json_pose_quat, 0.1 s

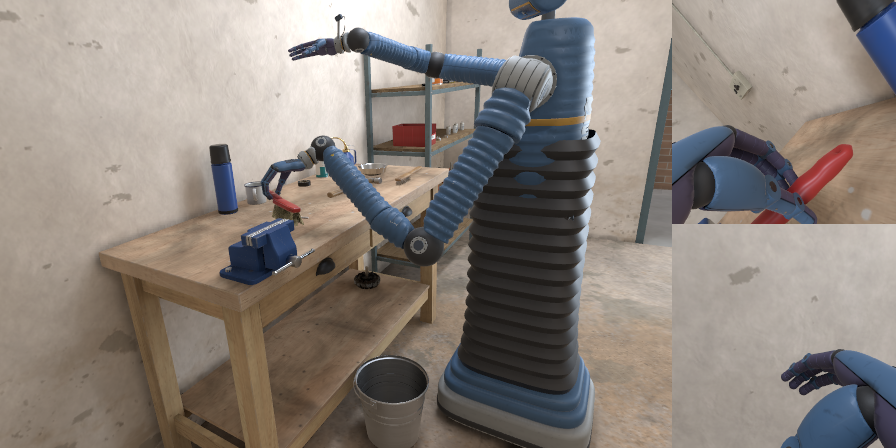R 844 164 1454, 54 80 -26, 84 -53 11, 116, tips 15 -27 139, 23 111 142, 6 111 142, -11 111 137. L 733 516 985, 34 30 -89, -46 -77 -44, 19, tips 16 -22 146, 22 -58 140, 6 -55 143, -10 -55 138. Camera -221 1550 1340, 53 -78 -32, -84 -54 -6
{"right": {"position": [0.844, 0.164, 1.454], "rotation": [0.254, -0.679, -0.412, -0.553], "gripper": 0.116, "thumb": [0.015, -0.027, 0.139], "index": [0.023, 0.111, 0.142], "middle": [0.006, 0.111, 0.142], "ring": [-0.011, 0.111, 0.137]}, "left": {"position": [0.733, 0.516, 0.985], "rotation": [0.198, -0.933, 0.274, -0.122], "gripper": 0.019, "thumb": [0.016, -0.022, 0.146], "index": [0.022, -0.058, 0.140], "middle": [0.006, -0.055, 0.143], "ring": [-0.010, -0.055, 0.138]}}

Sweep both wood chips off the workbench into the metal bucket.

{"left": {"position": [0.726, 0.569, 0.986], "rotation": [0.213, -0.953, 0.194, -0.098], "gripper": 0.005, "thumb": [0.014, -0.064, 0.140], "index": [0.020, -0.042, 0.134], "middle": [0.005, -0.037, 0.134], "ring": [-0.010, -0.049, 0.135]}}
